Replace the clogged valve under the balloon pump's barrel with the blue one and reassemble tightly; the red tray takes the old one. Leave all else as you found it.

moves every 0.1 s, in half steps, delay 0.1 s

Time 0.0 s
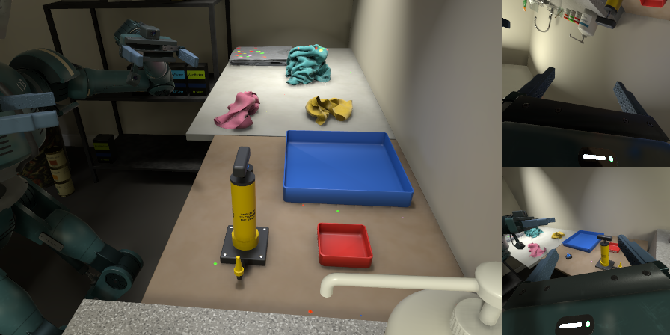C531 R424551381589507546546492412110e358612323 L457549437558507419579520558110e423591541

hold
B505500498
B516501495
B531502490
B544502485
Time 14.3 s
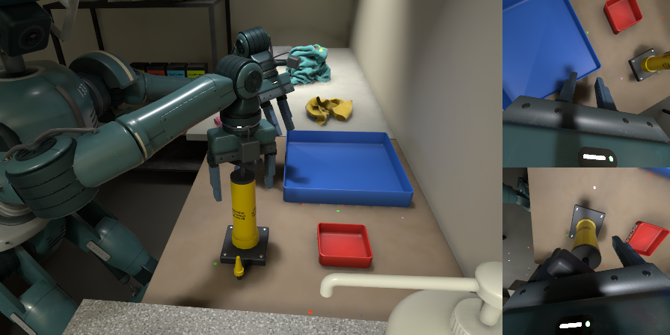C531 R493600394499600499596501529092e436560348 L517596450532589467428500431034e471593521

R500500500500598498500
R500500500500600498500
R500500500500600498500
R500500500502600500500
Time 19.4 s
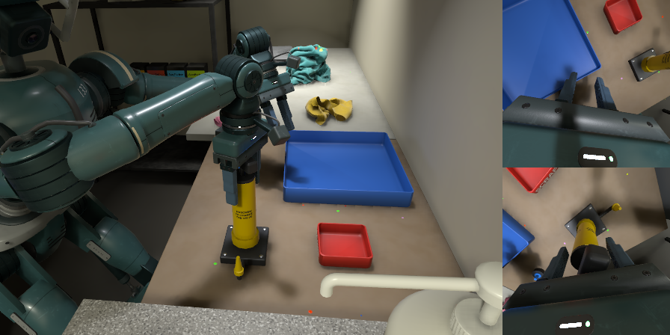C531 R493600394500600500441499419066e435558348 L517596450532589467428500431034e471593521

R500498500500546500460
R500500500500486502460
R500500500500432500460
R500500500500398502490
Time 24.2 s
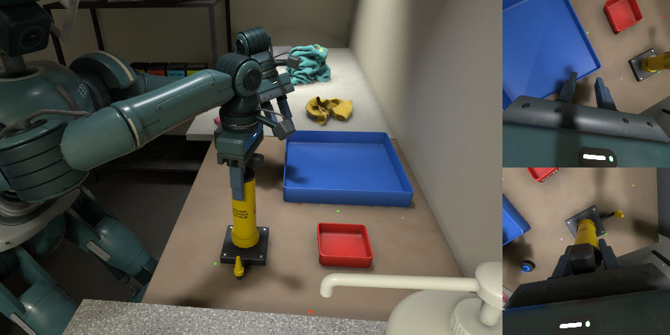C531 R493599394500600499478499402045e434555348 L517596450532589467428500431034e471593521

R498500498500384502500
R498500498498384502500
R500500498498382502500
R500500498498384502500
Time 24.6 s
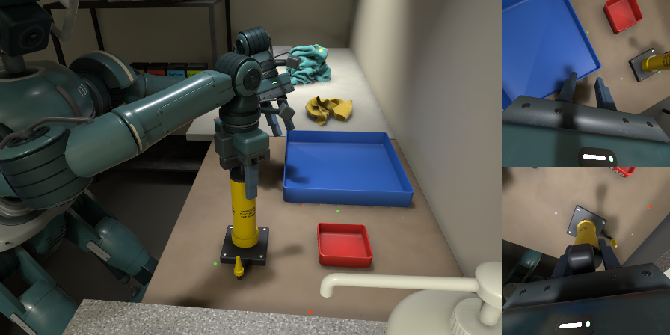C531 R493599394500600500562500421045e435557348 L517596450532589467428500431034e471593521

R500500498498384502500
R500500498498384502500
R500500498500384502500
R500500498500384502500
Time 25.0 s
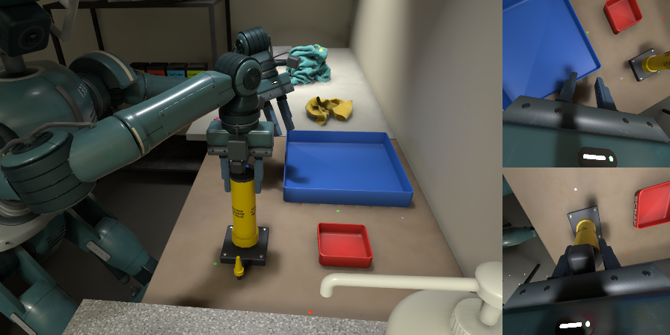C531 R492599394500600499600500499045e435559348 L517596450532589467428500431034e471593521

R502500498500392502500
R502500498498432502500
R502500498498478502500
hold
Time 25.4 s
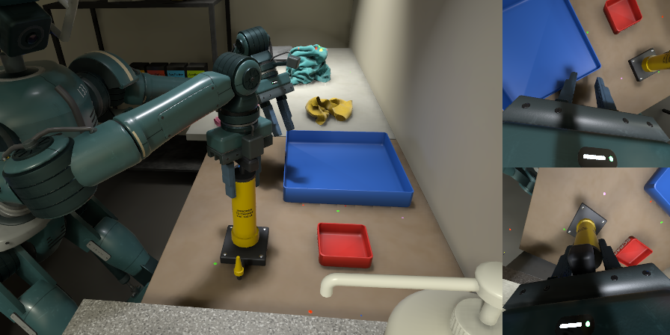C531 R492599394500600500575500566045e435560348 L516596450532589467428500431034e471593521

hold
R500500500500500500500
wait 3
R502500498500514502540
R502500498498532502540
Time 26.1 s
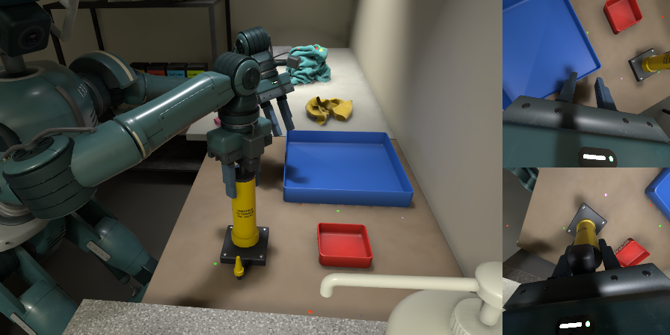C531 R492599394500600500574500567045e435560348 L517596450532589467428500431034e471593521

R502500498498566500540
R500500500500598500537
R500500500500614498500
R500500500500616498500
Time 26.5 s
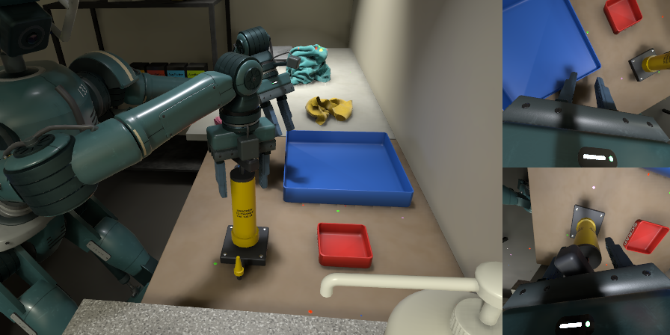C531 R493599394500600499597501525073e435559348 L517596450532589467428500431034e471593521

R500500500500616500500
R500500500502616500500
R500500502500618498500
R500500500500616498500
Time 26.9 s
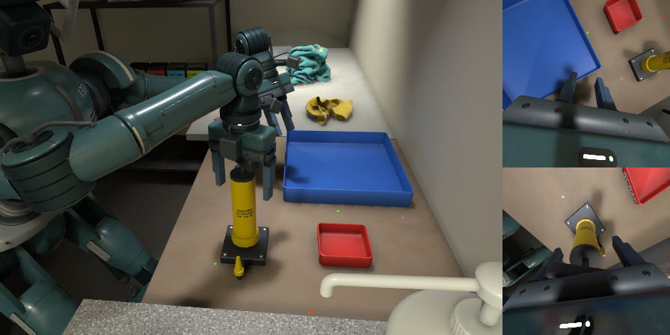C531 R493599394499600500580500440092e435558348 L517596450532589467428500431034e471593521

R500500500500616500500
R500500498500616500460
R500500500500616498460
R500500500500618498460
